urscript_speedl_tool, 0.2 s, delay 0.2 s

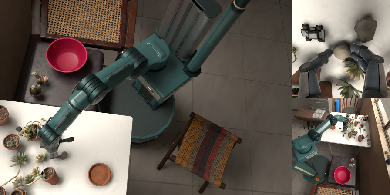R -152 1324 279, -5 100 -2, 30 0 -95, 33, tips 0 -24 122, 10 23 123, -10 24 123. Camera 2061, 18 91 38, 98 -20 0

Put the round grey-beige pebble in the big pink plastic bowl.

speedl(in_tool([-0.002, 0.000, 0.003, 0.00, 0.00, 0.00]), a=5)
rq_move(169)
set_thumb([0.000, 0.000, 0.000])
set_index([0.000, 0.005, 0.000])
set_middle([0.000, 0.000, 0.000])
